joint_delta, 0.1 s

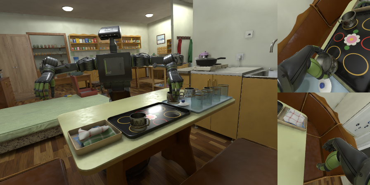R joints 70 69 -60 110 61 -66 37, 530 -323 155, 14 0 -99, 99 8 14, 60, tips 15 10 125, 21 84 125, 4 85 126, -12 84 122, -28 87 109. L joints 76 75 -74 107 66 -63 38, 502 376 101, -1 0 -100, -100 -3 1, 69, tips 15 -6 125, 24 -89 125, 6 -90 125, -10 -42 56, -22 -42 51. Torso joints 289. Base. Camera 1335 141 328, -97 4 -23, 5 100 -7

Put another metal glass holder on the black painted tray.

R500500500500500500500501t500500500i500500500m500500500r500500500l500500500 L501444501463472482529485t501474498i499514500m500513499r500500501l500500500 B500500500
